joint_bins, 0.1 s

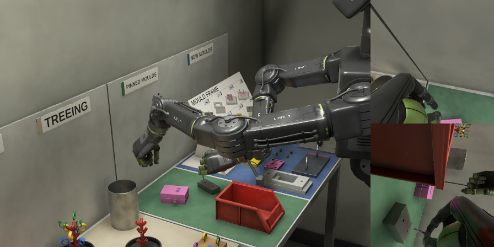R joints 74 22 -120 105 -6 -79 51, 521 -84 65, 67 -51 -54, 64 77 6, 0, tips 15 36 124, 16 57 125, 7 45 63, -10 42 56, -22 42 51. L joints 77 12 -77 53 61 -68 72, 657 39 147, -15 -38 -91, -89 -35 29, 0, tips 15 -37 125, 16 -56 126, 6 -43 74, -10 -40 66, -21 -39 59. Torso joints 467. Base. Camera 125 1388 847, 27 -89 -37, -96 -28 -4

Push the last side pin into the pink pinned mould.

128 130 136 126 138 133 132 0 128 128 128 128 128 128 128 128 128 128 128 128 128 128 128 128 128 128 128 128 128 128 0 128 128 128 128 128 128 128 128 128 128 128 128 128 128 128 128 128 128 128
